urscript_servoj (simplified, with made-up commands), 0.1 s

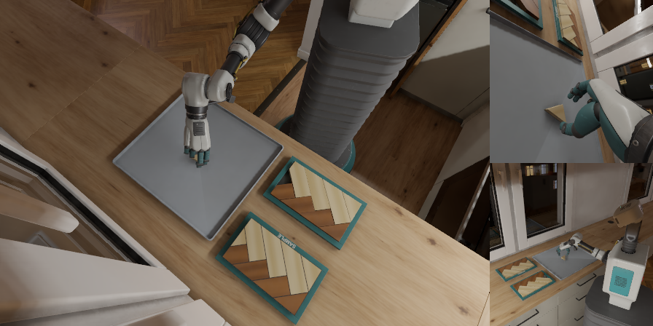R joints 19 35 86 41 -65 -35, 541 -454 53, 15 -25 -96, 89 45 2, 54, tips 15 13 124, 24 81 126, 6 82 125, -10 40 66, -21 39 60. Torso joints 442. Base. Camera 883 -207 851, -39 -11 -91, -24 97 -1
servoj([0.3372, 0.6156, 1.5062, 0.7120, -1.1372, -0.6164])
rq_move(113)
set_thumb([0.015, 0.013, 0.124])
set_index([0.024, 0.081, 0.126])
set_middle([0.006, 0.082, 0.125])
set_ring([-0.010, 0.040, 0.066])
set_little([-0.021, 0.039, 0.060])
set_torso([0.442])
set_base([0.000, 0.000, 0.0000])

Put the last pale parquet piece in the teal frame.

servoj([0.3348, 0.6072, 1.4987, 0.7014, -1.1303, -0.6229])
rq_move(117)
set_thumb([0.015, 0.015, 0.124])
set_index([0.024, 0.079, 0.126])
set_middle([0.006, 0.079, 0.125])
set_base([0.000, 0.000, 0.0001])
